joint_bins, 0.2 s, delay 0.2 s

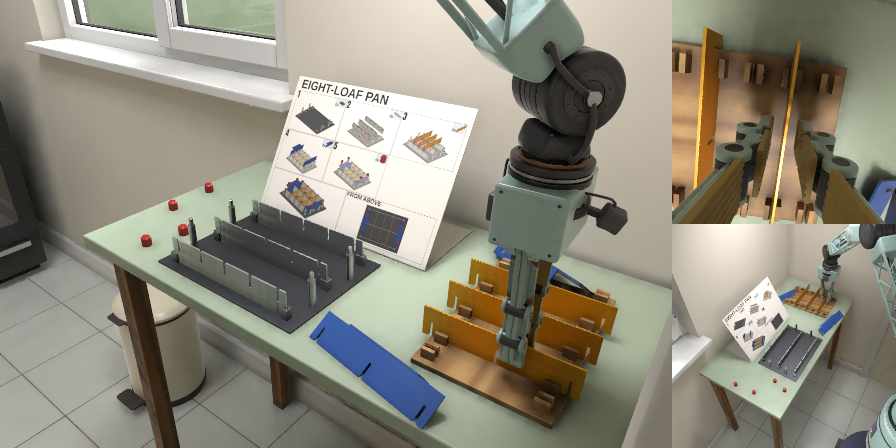R joints 43 53 81 0 46 46, 695 -626 62, 0 -1 -100, -100 -3 0, 24. Torso joints 150. Base. Camera 106 -791 542, 69 55 -47, 62 -78 -1

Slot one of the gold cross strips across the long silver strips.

128 128 128 128 128 128 2 128 128 128 128
